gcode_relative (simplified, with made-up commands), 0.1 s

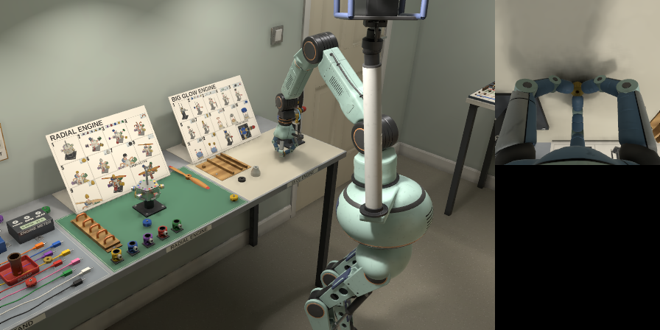R 408 -259 810, 1 0 -100, 75 67 1, 14, tips 0 -15 132, 13 8 132, -13 8 132. Base. Camera -357 1651 1871, 39 -79 -48, -89 -45 2

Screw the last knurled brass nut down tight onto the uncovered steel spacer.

G91 G1 X0.0 Y0.0 Z4.0 A0.0 B0.0 C0.0 S0.0
